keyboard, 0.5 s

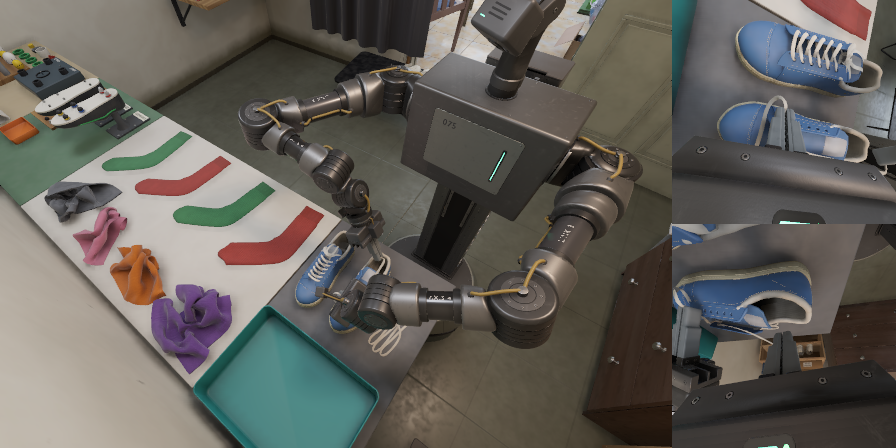R 85 788 426, 36 84 -41, 59 13 80, 1. L -19 835 326, -23 84 49, 58 -29 76, 2. Base. Camera 920, -4 83 56, 100 4 0

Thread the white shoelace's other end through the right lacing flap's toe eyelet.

R> x1 L> r1 z10
